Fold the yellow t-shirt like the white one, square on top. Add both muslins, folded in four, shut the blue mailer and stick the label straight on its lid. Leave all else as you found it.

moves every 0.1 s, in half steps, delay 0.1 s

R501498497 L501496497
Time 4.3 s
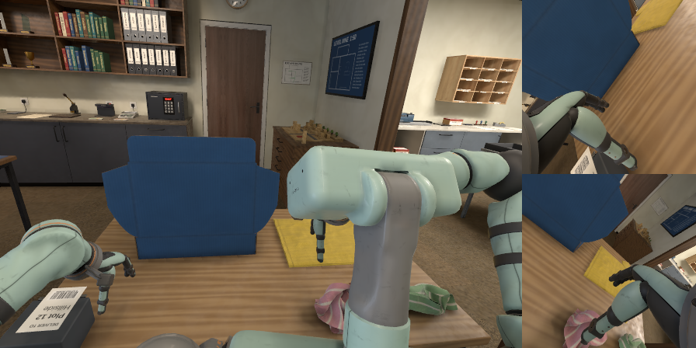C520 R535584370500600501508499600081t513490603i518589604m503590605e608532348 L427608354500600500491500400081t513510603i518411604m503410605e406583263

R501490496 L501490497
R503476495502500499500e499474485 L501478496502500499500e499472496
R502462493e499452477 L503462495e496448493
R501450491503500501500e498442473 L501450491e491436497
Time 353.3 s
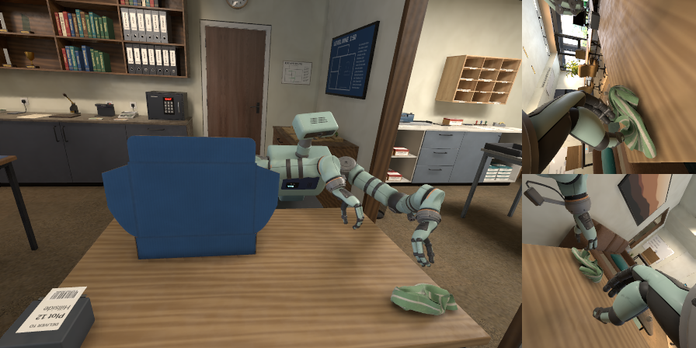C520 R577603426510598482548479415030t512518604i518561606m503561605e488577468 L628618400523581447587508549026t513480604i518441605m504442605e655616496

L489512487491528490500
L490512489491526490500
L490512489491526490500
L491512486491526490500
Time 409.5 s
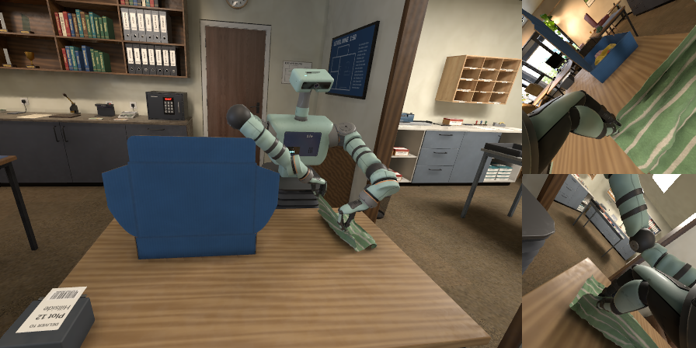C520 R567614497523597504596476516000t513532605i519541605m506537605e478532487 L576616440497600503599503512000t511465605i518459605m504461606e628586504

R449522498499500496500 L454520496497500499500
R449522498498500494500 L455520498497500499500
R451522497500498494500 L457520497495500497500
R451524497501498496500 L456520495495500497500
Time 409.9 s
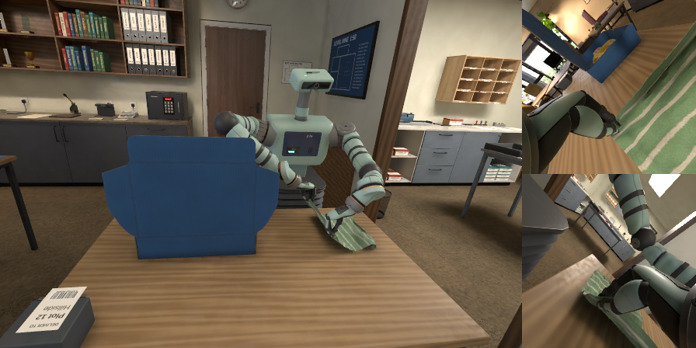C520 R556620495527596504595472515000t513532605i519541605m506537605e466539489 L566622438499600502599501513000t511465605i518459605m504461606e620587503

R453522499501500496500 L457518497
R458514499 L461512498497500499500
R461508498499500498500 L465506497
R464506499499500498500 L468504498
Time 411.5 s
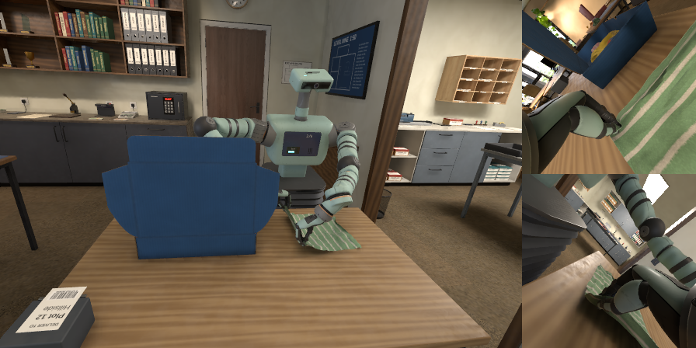C520 R532627492534594506593466515000t513532605i519541605m506537605e445545501 L542629435500600500599500513000t511465605i518459605m504461606e595578501

Re481530513
Re478536516
R501498504e480538515
Re480540517
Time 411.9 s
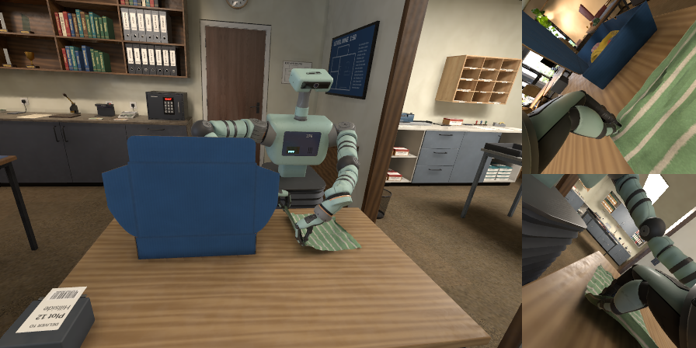C520 R532627492534594506593466516000t513532605i519541605m506537605e442550503 L542629435500600500599500513000t511465605i518459605m504461606e595578501

Re476550523
Re477552525
Re482552523
Re482558527
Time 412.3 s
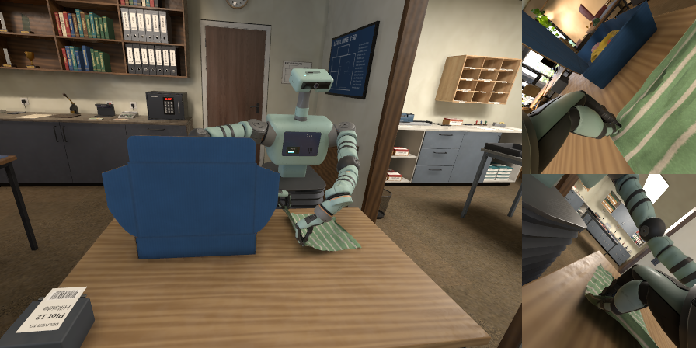C520 R532627492534594506593466516000t513532605i519541605m506537605e437559507 L542629435500600500599500513000t511465605i518459605m504461606e595578501

R502496506500500500500e485568530
Re487570532
Re494576534
Re499582536
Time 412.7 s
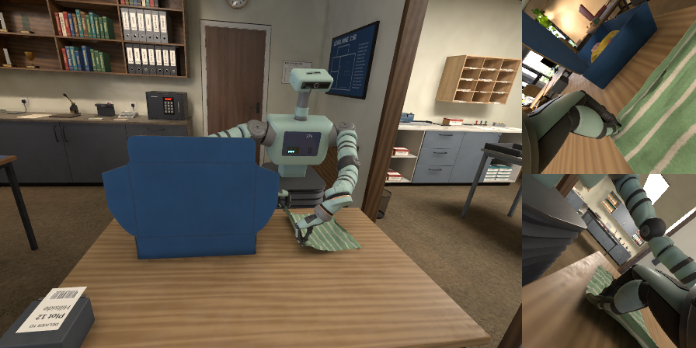C520 R532627492533594506593466516000t513532605i519541605m506537605e434572514 L542629435500600500599500513000t511465605i518459605m504461606e595578501

Re507588540
Re516596541
R504494505498500501500e523588537 L508492504
R513486506499500504500e524550509 L517484507499498504500
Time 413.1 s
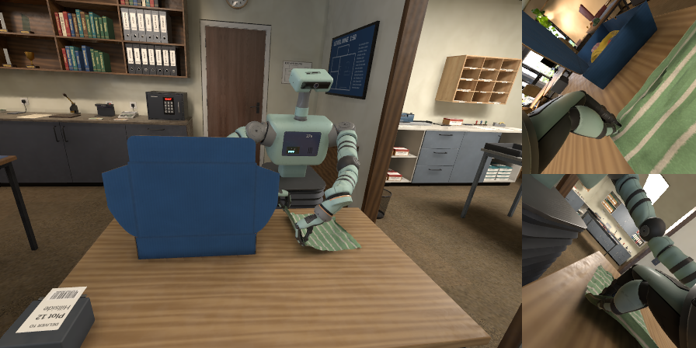C520 R532627492534594506593466515000t513532605i519541605m506537605e435591522 L542629435500600500599500513000t511465605i518459605m504461606e595578501

R526476508498498507500 L527474510498494507500
R533470510497498509500 L535472510499494509500
R532468508497498509500 L535472510499496509500
R530470509499498509500 L531470511499496509500
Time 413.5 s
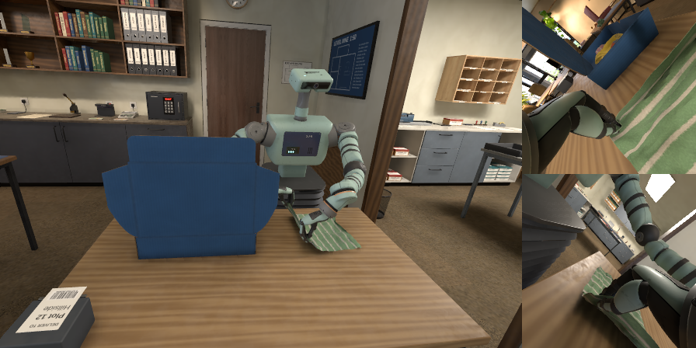C520 R536623493529596505594471516000t513532605i519541605m506537605e439596520 L546625436496600499599504516000t511465605i518459605m504461606e605584502

R530472509499498509500 L529472511499496509500
R535478511497498509500 L533478510497498511500
R540484512497500511500 L539486510499498515500
R540488512496500514500 L542488511499500515500
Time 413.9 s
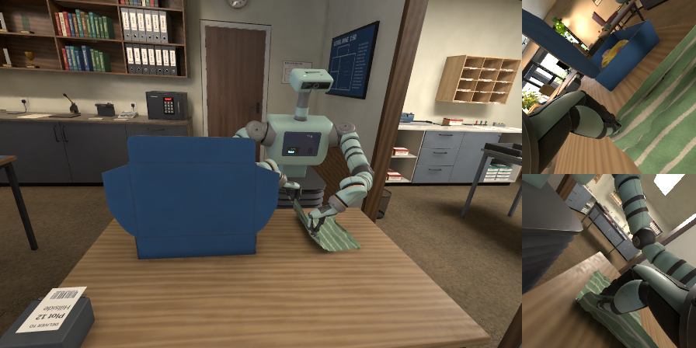C520 R543619494521598504596478518000t513532605i519541605m506537605e445594512 L552620438490599497598511518000t511465605i518459605m504461606e614589504

R540488512496500514500 L540488512497500516500
R540488512498500513500 L538488513497500516500
R540488514498500513500 L540490512499500515500
R538488513498500513500 L539490510499500515500
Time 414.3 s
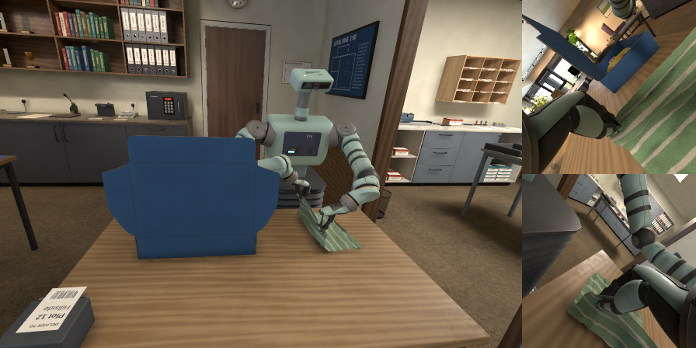C520 R551617496511599502598489518000t513532605i519541605m506537605e454592503 L559619440478598495596522518000t511465605i518459605m504461606e623595508

R537490511498500513500 L537492511497502516500
R537498511496500514500 L535498511497502516500
R535506511496500514500 L535504511497500518500
R535510511497500516500 L535508511497500518500
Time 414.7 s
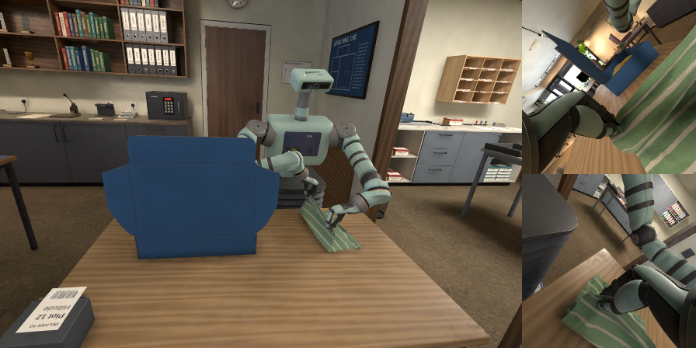C520 R559616498500600500598500518000t513532605i519541605m506537605e465589495 L566618441468594494593533517000t511465605i518459605m504461606e629599512

R535510511497500516500 L535510510496500518500
R535508510497500516500 L533510510495500516500
R533508510497500516500e556496486 L533510510497500516500
R533510510496500514500 L533510510497500518500
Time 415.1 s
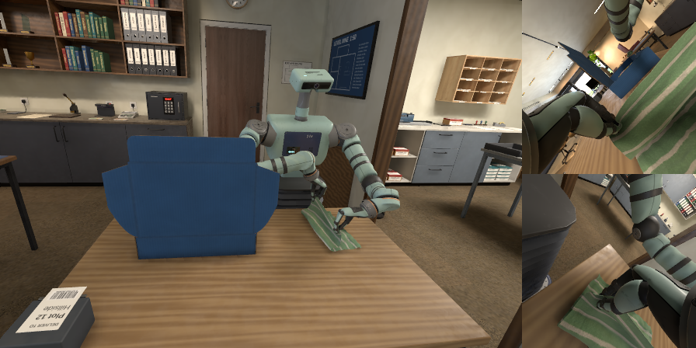C520 R566619500488599498598512518000t513532605i519541605m506537605e478586489 L573620443455589491587546516000t511465605i518459605m504461606e632605517

R533512512496500514500 L530510509497500518500
R531514511497500516500 L526512508497500516500
R528516508499500515500 L523516507497500516500
R525518506498500513500 L523516507497500516500
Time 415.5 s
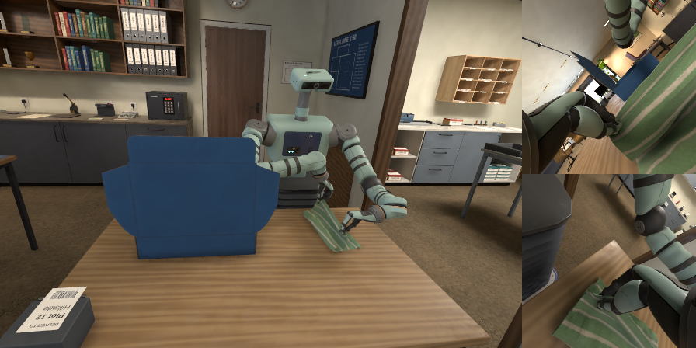C520 R573622501476597495595524517000t513532605i519541605m506537605e490584487 L580623445444582489581557515000t511466605i518459605m504461606e634609521

R526520508496500514500 L523516507497500516500
R524520509496500514500 L521516508497500516500
R521516508497500511500 L519514506496500514500
R513508506498500507500 L510508505497500509500
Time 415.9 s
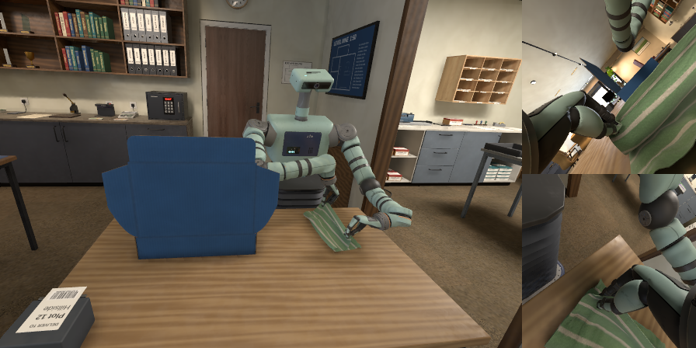C520 R579627503465594493592535517000t513532605i519541605m506537605e501583487 L585627446434574487573567514000t511466605i518459605m504461606e634611524

R503500503
hold
hold
R503502501 L501502502
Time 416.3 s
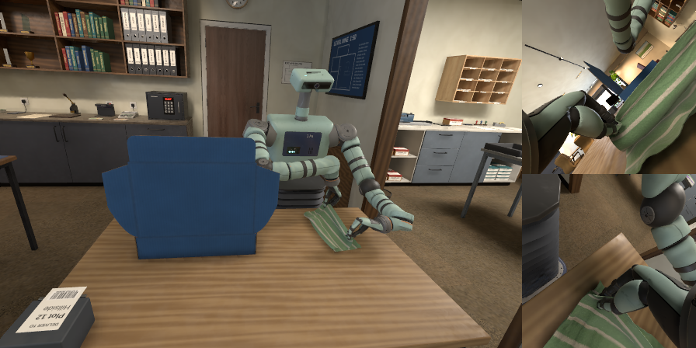C520 R580628503462592493591538516000t513532605i519541605m506537605e504582487 L586628446431571487570570513000t511466605i518459605m504461606e634612525

R507508502502498499500 L503506503
R509510503 L505508503501500502500
R509510503499500498500 L504508501501498502500
R509510501499500498500 L503508501499498503500
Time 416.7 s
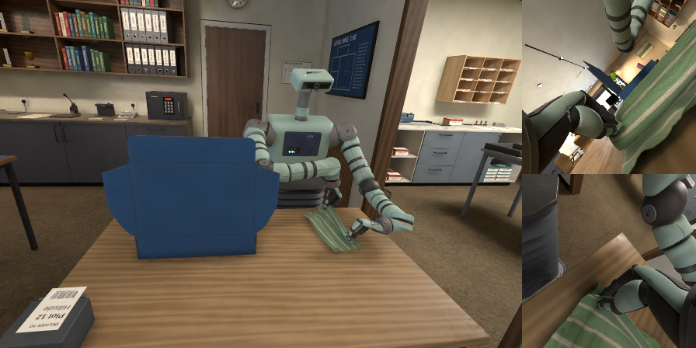C520 R582630503463592493591538518000t513532605i519541605m506537605e506583487 L587630446431571487570571513000t511466605i518459605m504461606e634612525

R507510502 L503508503
hold
hold
hold
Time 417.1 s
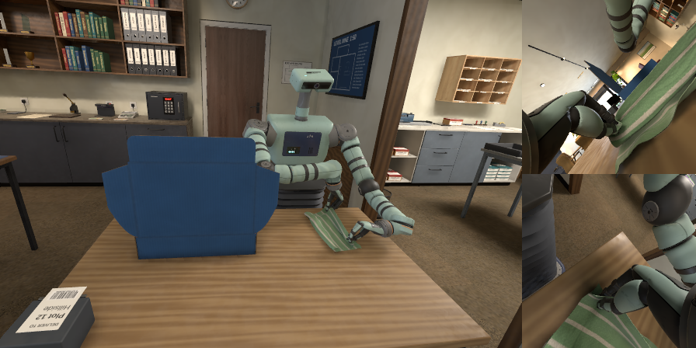C520 R584632503463593493591537518000t513532605i519541605m506537605e507585488 L588632446430570486569572514000t511466605i518459605m504461606e633613525

L498498501
Rt502523490 Lt504477490i498513494m500508496
R501498502t501516493i498492496m498500497 L499496503t503485494i499507497m500502498
Rt500501498i499506500m498510500 Lt502501498i500491501m499490500
Rt500491499i500515501m498518500 L499498503501500502500t501512500i500485501m499484500
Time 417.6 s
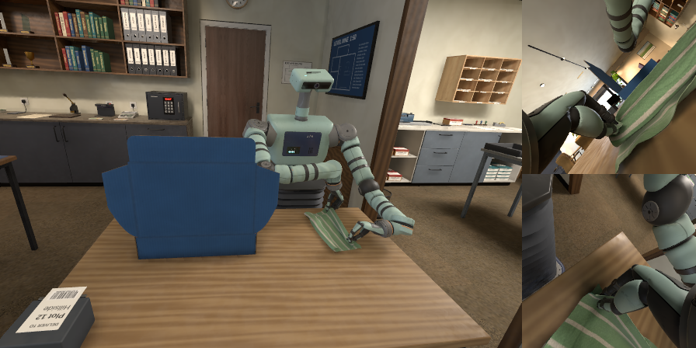C520 R584632503463593493591537518000t513533605i518542605m505538605e507585488 L588632446430570486569571514000t511466605i518459605m505461606e633612525

Rt500488500i499515500m499517501 Lt501515500i500482501m499483500
R498496501m499513500 L499496503i499487499m499487499
Ri500505499m500506500 Lt500506500i499495499m499494500
R500498500t500498500i500501500m500502500 L501496502500498500500m500498500
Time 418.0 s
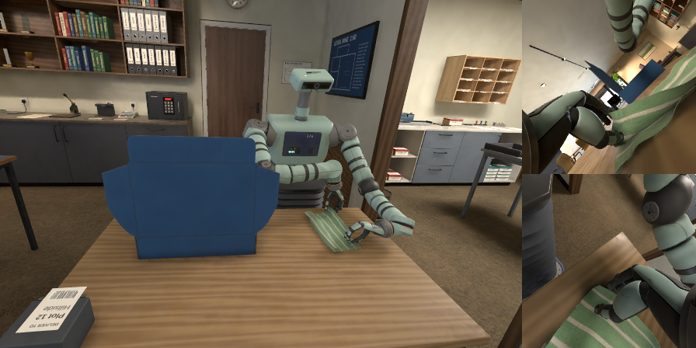C520 R584632503463593493591537518021t513523604i517557605m503556605e507585488 L588632446429569486568572514024t512479605i518442606m503443605e633612525

R501498502499502498500 Li500501500
R507494502 L512494504499498498500
R513492502501500497500 L523492507
R516490503 L528490508499498498500
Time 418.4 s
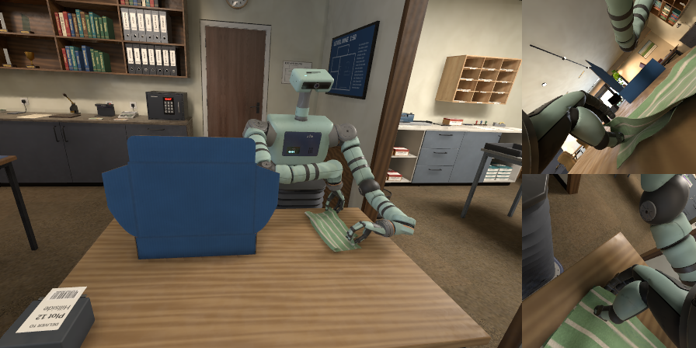C520 R585632503464593494592537517023t513522604i518557606m504557605e508585488 L591632446430570485568571515025t512479605i518442605m504442605e634613526

R518490504499500496500 L528490508501496497500
R518492504499500496500 L528490508501496496500
R513490502501500496500 L528488508501498496500
R506478498501500491500 L524480509503494491500
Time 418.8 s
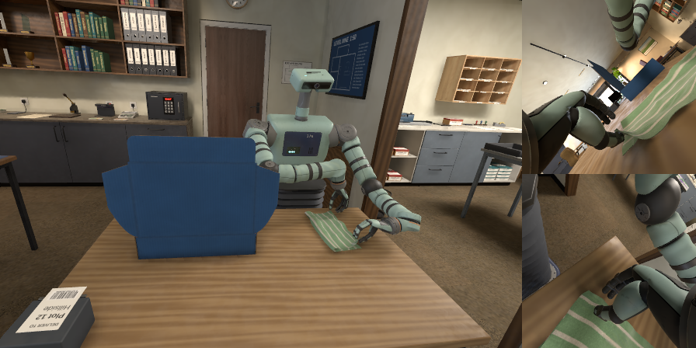C520 R590631503466594494592535517023t513521604i518557606m504557605e511585489 L597631448432572484570570517025t512479605i518442605m504442605e638613528

R501468496502500487500 L518468511505492484500
R496462495502502487500 L517464513506490479500
R494462494502502487500 L515464514508490479500
R494464496502500487500 L517464513508490479500
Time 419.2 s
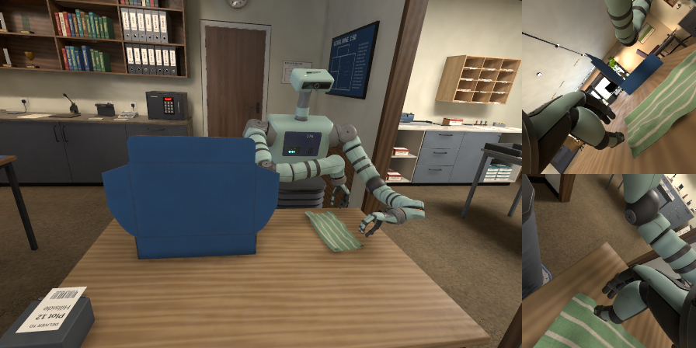C520 R590624502475597495595526517023t513521604i518557606m504557605e508584488 L602625450443580483577560524025t512479605i518442605m504442605e645612532

R496464495502500487500 L516464511506490481500
R496464495502502487500 L516464511506490481500
R496466493502502487500 L516466511506492481500
R497478497 L509478508503494489500
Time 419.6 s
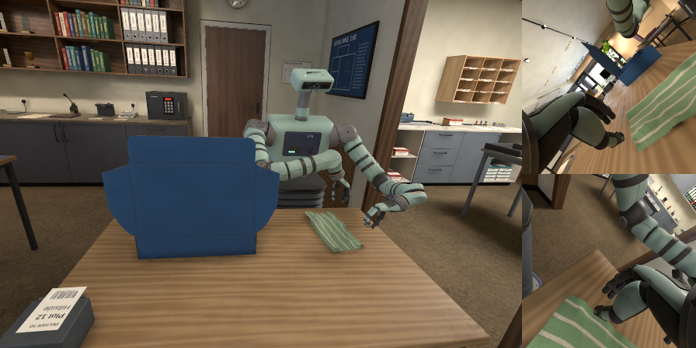C520 R590617501485599497597516516023t513521604i518557606m504557605e504584488 L607618452457589484583546533025t512479605i518442605m504442605e653608534

R498490501501500497500
hold
hold
hold
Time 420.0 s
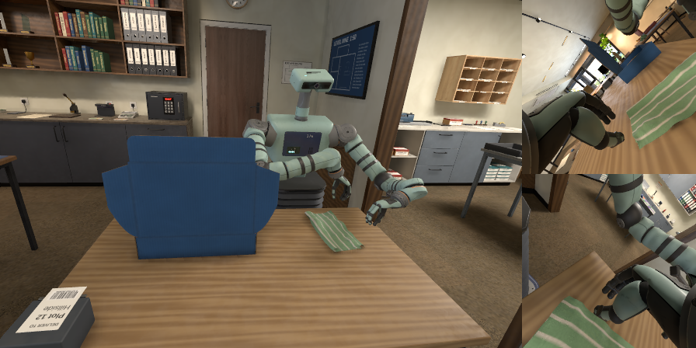C520 R590615500487599498598513516023t513521604i518557606m504557605e503585488 L608617452460590483583543535025t512479605i518442605m504442605e655607535

R497498503
L496496501
R494498502
R496498501 L496496501
hold
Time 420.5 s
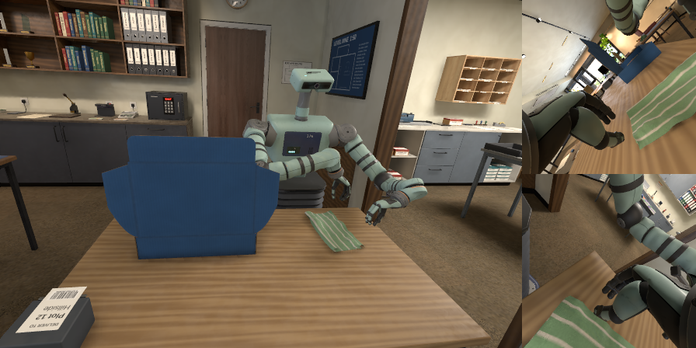C520 R590615500487599498598513516023t513521604i518557606m504557605e502585488 L608617452460590483583543535025t512479605i518442605m504442605e655607535

hold
hold
R472488497501500496500 L492496507503490497500t500505500i500495500m500495500
R447478492500500494500 L485494513506478494500t500510500i500490500m500490500
R438476491499500492500 L480492517506474492500m500491500
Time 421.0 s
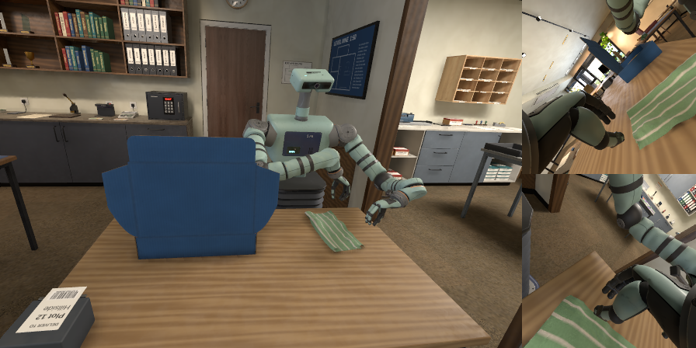C520 R588615500488599498598512516023t513521604i518557606m504557605e500585487 L607617453462591483582542538026t512480605i518442605m504441605e655607535

R440476490501500491500 L480494517506474492500
R442476490502500493500 L482494515506476494500
R441478488502500493500 L484496514506476494500
R439478488502500493500 L484496514504474494500
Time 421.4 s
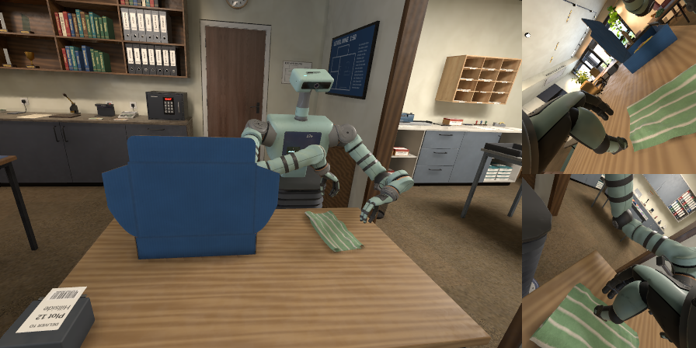C520 R575610497494600499598506516023t513521604i518557606m504557605e485586488 L604616456471594481575535556044t512489605i518433605m503432605e658608540

R440476490502500493500 L482494516504474494500
R440476490502500493500 L482494516506476494500
R442476490502500493500 L484494514506474492500
R442476490502500493500 L482496515506474492500
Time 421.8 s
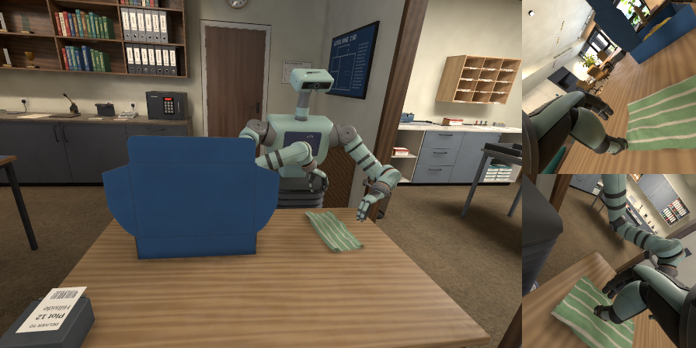C520 R562605495501600500599500516023t513521604i518557606m504557605e471586491 L601616459479596480565529571044t512489605i518432605m504432605e659608541

R442476490501500491500 L482496515506476494500
R442476490499500492500 L484494516506474494500
R444478489500500494500 L484496516506474494500
R451482491502500493500 L480502515505474496500
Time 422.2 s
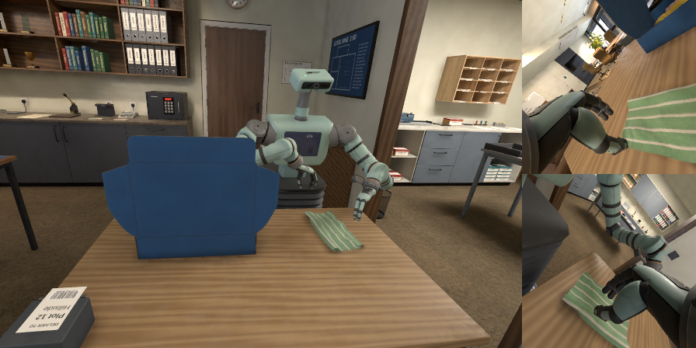C520 R550600492507600500598493516023t513521604i518557606m504557605e458586497 L598615461488598481551522583044t512489605i518432605m504432605e657609540

R460486492503502495500 L478508516506474498500
R466486492501502496500 L478510516508474499500
R466486492500502494500 L478512516508474499500
R464486493500502494500 L478512518506474498500
